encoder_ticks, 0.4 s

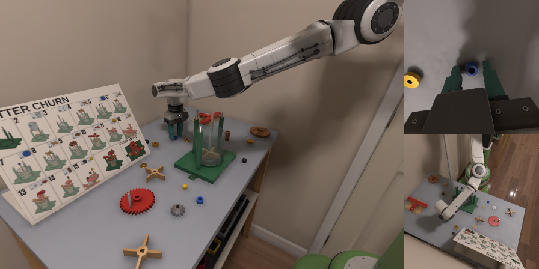R joints -40 63 92 54 -68 -74 -4, 894 62 21, 0 0 -100, -24 -97 0, 38. Torso joints 579. Base. Camera 359 724 472, 45 -76 -46, -84 -53 6
1592,2768,3092,2667,1269,1209,2003,38,579,0,0,2048

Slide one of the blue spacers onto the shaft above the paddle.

1594,2763,3092,2660,1273,1214,2006,0,579,0,0,2048
